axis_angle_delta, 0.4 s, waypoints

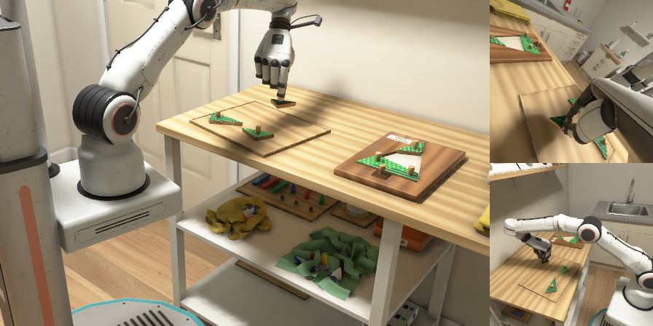R 656 81 98, 0 -1 -100, -76 -65 1, 2, tips 21 49 176, 23 80 179, 9 64 89, -14 60 80, -31 59 72. Camera -398 -1090 639, 55 71 -44, 79 -61 1

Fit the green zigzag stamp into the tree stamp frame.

position: 1.8 -6.7 0.6; rotation: 0.01 0.01 1.00 22.7; gripper: 0.1; thumb: 0.1 0.9 -0.2; index: 0.1 -0.9 -0.3; middle: 0.0 0.0 0.0; ring: 0.0 0.0 -0.1; little: 0.1 0.0 0.1
